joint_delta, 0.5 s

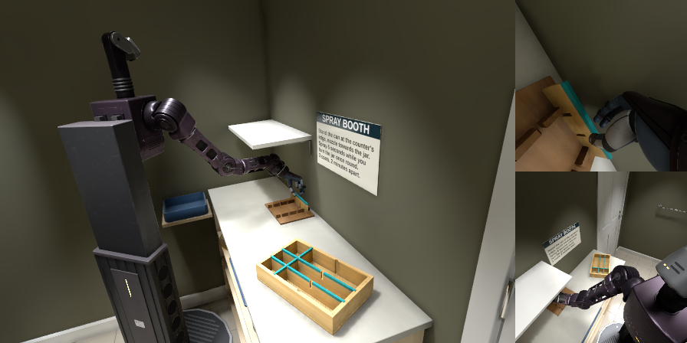R joints 31 13 36 51 -46 -57 20, 456 -519 925, -36 -27 -89, 60 -80 -1, 17, tips 12 25 105, 20 54 105, 5 54 105, -8 34 56, -18 33 50. Torso joints 877. Base. Camera -763 -810 1510, 87 35 -34, 34 -94 -9

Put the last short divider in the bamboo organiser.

R510515491422477542555483t500510500i500489500m501490500r500500500l500500499 B500500500
